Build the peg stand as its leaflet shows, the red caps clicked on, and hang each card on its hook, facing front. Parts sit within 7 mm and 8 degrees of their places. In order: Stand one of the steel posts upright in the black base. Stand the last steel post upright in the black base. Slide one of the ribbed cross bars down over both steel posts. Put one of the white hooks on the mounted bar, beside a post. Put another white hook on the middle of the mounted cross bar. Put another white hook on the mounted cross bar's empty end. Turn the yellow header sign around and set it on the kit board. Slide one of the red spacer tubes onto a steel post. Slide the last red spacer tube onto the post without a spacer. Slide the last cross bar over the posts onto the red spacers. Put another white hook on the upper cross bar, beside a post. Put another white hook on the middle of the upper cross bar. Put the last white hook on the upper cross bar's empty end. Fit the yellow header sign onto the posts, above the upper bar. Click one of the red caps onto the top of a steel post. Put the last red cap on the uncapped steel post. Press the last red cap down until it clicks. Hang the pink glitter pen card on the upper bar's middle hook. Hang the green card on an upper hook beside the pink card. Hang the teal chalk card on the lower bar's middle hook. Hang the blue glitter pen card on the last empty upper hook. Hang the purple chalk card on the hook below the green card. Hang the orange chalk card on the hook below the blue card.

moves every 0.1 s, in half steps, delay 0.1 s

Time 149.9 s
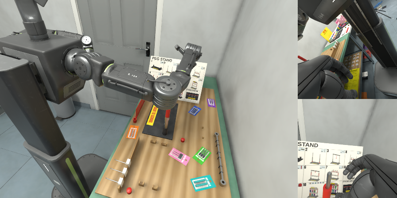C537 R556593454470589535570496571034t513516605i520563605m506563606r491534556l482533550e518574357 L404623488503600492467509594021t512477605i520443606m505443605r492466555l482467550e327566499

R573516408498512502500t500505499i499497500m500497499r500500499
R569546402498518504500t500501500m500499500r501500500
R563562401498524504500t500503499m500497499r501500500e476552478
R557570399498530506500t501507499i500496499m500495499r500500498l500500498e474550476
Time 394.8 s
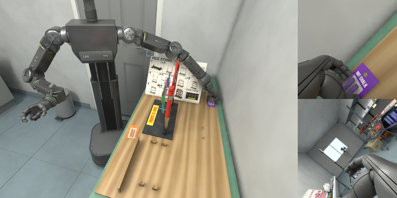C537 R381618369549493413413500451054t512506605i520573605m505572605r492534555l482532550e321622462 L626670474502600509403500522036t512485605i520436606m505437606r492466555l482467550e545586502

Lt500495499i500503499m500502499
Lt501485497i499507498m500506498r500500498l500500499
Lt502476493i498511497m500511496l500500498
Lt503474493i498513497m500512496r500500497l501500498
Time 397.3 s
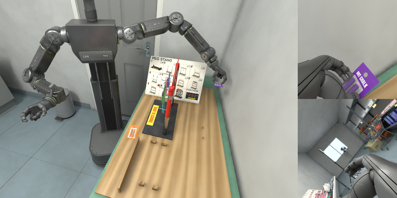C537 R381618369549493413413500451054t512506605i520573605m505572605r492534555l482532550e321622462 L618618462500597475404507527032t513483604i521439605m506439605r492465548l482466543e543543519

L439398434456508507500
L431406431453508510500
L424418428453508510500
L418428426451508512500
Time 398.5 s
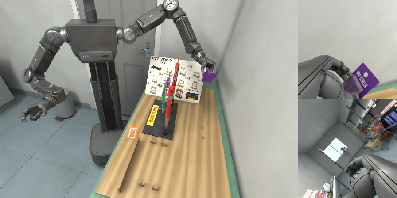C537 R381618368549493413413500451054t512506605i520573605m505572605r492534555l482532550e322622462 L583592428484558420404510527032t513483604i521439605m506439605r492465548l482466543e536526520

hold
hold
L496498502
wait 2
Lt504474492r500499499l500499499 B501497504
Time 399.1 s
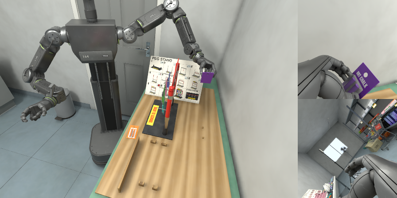C537 R381618369549493413413500451054t512506605i520573605m505572605r492534555l482532550e321622462 L582592428483557420404510527032t513483604i521439605m506439605r492465548l482466543e536526520

B503493510
B505488517
B508483524
B510478531
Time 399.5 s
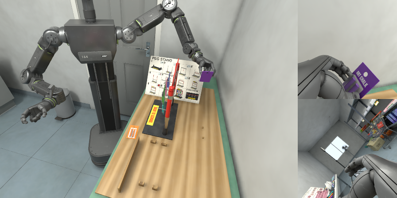C537 R383618364553493415415500447054t512506605i520573605m505572605r492534555l482532550e319622455 L582592433487557419403510522032t514483604i521439606m506439605r492464547l482465542e531526522

B512473538
B514468545
B517464551
B519461556
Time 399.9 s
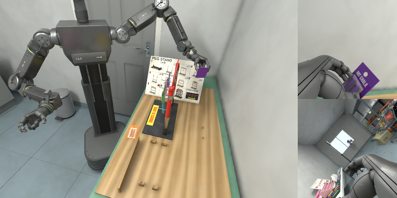C537 R390618352563493423423500437054t512506605i520573605m505572605r492534555l482532550e315622434 L578592446498557418401510510032t514483604i521439606m506439605r492464547l482465542e516526528

B521457561
B523454566
B524451571
B525448575
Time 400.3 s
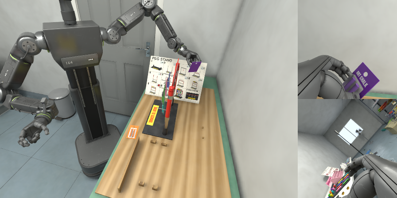C537 R404618336577493436436500423054t512506605i520573605m505572605r492534555l482532550e315622402 L570592465514557419401510490032t514483604i521439606m506439605r492464547l482465542e493526533

B527446578
B528444581
Lt501474492 B529442583
B530441584
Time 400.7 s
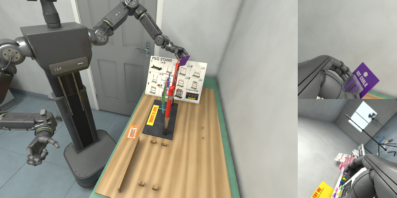C537 R424618321590493457457500410054t512506605i520573605m505572605r492534555l482532550e322622363 L555592485533557425406510467032t514483604i521439606m506439605r492464547l482465542e464526533

B530441585
B530441586
B530442586
B530442584
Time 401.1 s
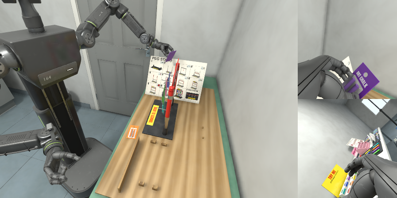C537 R446618311597493478478500403054t512506605i520573605m505572605r492534555l482532550e335622334 L537592500549557434416510447032t513483604i521439606m506439605r492464547l482465542e442526529

B529443582
B528444580
B527446578
B526449574
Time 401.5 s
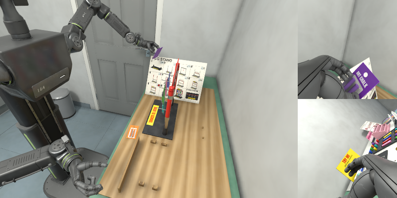C537 R472618306600493502502500400054t512506605i520573605m505572605r492534555l482532550e359622302 L515592512563557448431510428032t513483604i521439606m506439605r492464547l482465542e415526516

B524452570
B522454566
B520457561
B519461555
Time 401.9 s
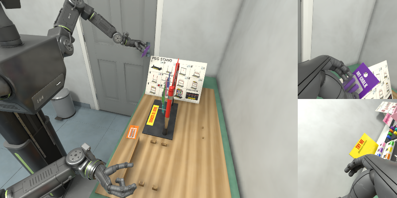C537 R495618307597493522522500403054t512506605i520573605m505572605r492534555l482532550e385622279 L494592517573557462448510415032t513483604i521439606m506439605r492464547l482465542e395526500

B517465550
B514470544
B512474537
B510479530
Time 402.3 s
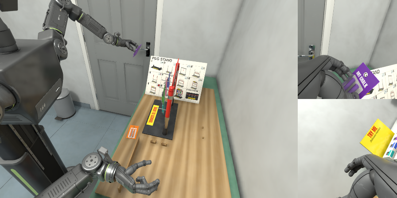C537 R511619311593493537537500407054t512506605i520573605m505572605r492534555l482532550e411622265 L478592518578557474461510408032t513483604i521439606m506439605r492464547l482465542e381526484

B507483523
B504488516
B503494509
hold
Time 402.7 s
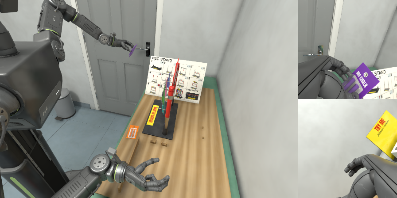C537 R516619313591493542542500409054t512506605i520573605m505572605r492534555l482532550e418622261 L473592518579557478466510407032t513483604i521439606m506439605r492464547l482465542e377526479

hold
hold
hold
hold
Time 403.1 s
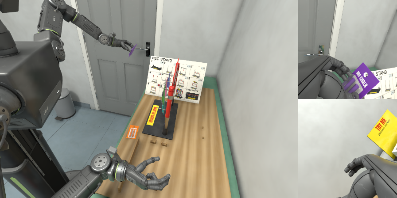C537 R516618314590493542542500409054t512506605i520573605m505572605r492534555l482532550e419622261 L472592519579557477466510406032t513483604i521439606m506439605r492464547l482465542e377526479

L506498479498500494500
L517502461495500486500
L529510434490498479500
L536516415488498473500
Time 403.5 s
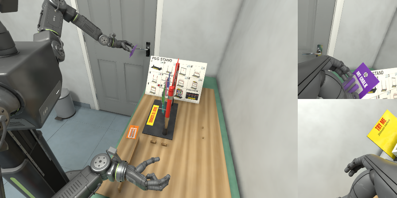C537 R517618313591493542542500409054t512506605i520573605m505572605r492534555l482532550e419622261 L475592513582552476467510406032t513483604i521439606m506439605r492464547l482465542e379526479

L542522396486496471500
L543530386484496469500
L541538383484496469500t503474492
L539546383484496471500
